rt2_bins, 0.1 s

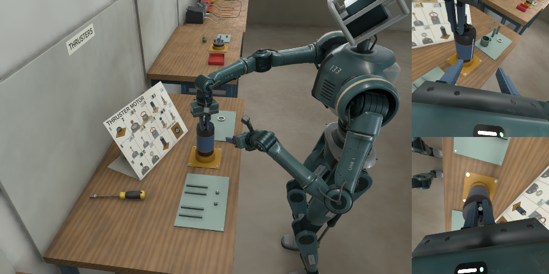R 587 2 205, 0 0 -100, 92 39 0, 12. L 445 77 215, 44 -75 -50, -87 -50 -1, 75. Base. Camera 489 1115 990, 7 -80 -60, -100 -8 0

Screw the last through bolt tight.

0 128 128 128 128 127 92 239 128 128 128 128 128 128 80 128 128 128
